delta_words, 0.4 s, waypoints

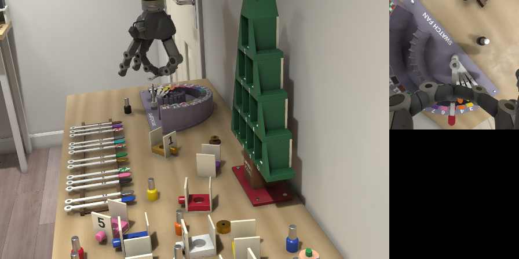R -123 414 1304, -1 100 -1, -83 0 56, 1, tips 0 -14 158, 30 108 170, 0 11 160, -30 108 170. Camera 513, -2 41 91, 100 6 0

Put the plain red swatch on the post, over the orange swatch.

R right 3 down 16 away 7 ccw 1 close 1t500502499i500500500m500496498r500500500
